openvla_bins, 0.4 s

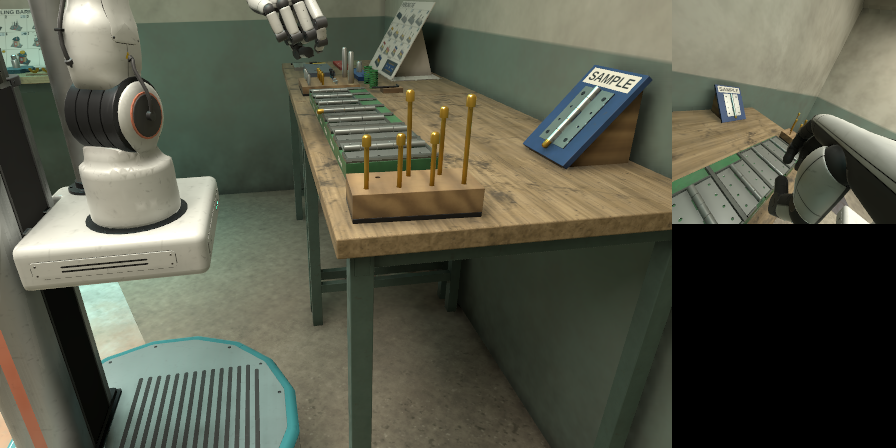R -45 -356 1019, 40 87 27, 47 6 -88, 11, tips 25 43 154, 25 90 157, 9 62 105, -14 57 94, -30 55 85. Base. Camera 1118, -2 -90 -43

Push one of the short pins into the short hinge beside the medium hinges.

148 139 53 113 95 168 21 128 128 128 128 128 128 128 128 128 128 128 128 128 128 128 128 128 128
